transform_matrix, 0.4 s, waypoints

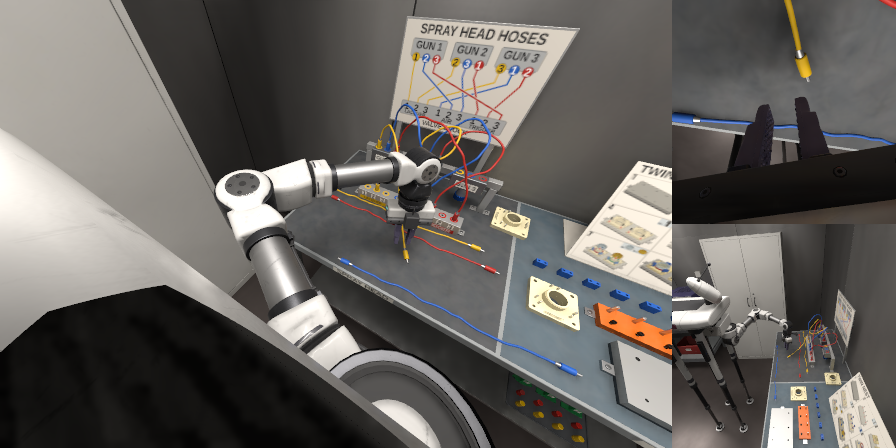R 667 93 96, -11 -8 -99, 46 -89 2, 22. Base. Camera 236 42 597, 56 36 -75, 53 -85 0
matrix: 0.881 0.461 -0.107 0.667 0.454 -0.887 -0.081 0.093 -0.132 0.023 -0.991 0.096; gripper: 0.022
base: 0.000 0.000 0.000

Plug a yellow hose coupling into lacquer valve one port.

matrix: 0.827 0.512 -0.232 0.678 0.492 -0.859 -0.142 0.057 -0.272 0.003 -0.962 0.048
